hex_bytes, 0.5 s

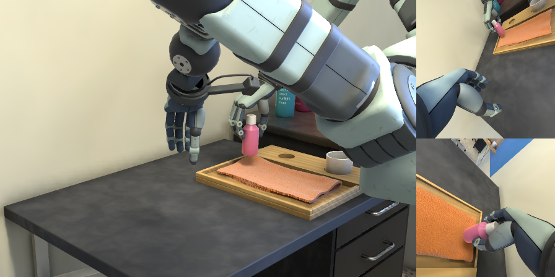R 95 368 1270, -1 100 0, -94 -1 -35, 30, tips 12 17 105, 18 60 105, 3 59 105, -11 54 102. L -29 296 918, -1 100 0, 23 0 -97, 51, tips 13 -8 105, 18 -71 105, 3 -71 105, -10 -71 102. Base. Camera 467, 0 29 96, 100 0 0

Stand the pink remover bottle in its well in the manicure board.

6D937C87580D8077E4D248008008008008008008008008008008008008037FE7FF8008008005E6800800800800800800800800800800800800800800800
